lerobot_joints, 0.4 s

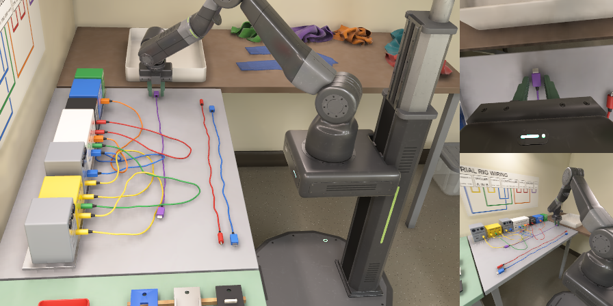R joints 28 60 66 -18 48 73, 582 -400 816, 0 -26 -97, -100 -1 0, 31. Torso joints 431. Base. Camera 564 1259 1689, -13 -82 -56, -99 11 6
{"j1.pos": 27.5, "j2.pos": 59.8, "j3.pos": 66.5, "j4.pos": -17.8, "j5.pos": 48.0, "j6.pos": 73.4, "grip.pos": 28, "t1.pos": 430.6, "forward.pos": 0.0, "left.pos": 0.0, "turn_left.pos": 0.0}

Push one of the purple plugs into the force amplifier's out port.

{"j1.pos": 27.5, "j2.pos": 59.8, "j3.pos": 66.5, "j4.pos": -17.8, "j5.pos": 47.9, "j6.pos": 73.4, "grip.pos": 0, "t1.pos": 430.6, "forward.pos": -0.1, "left.pos": 0.0, "turn_left.pos": 0.0}
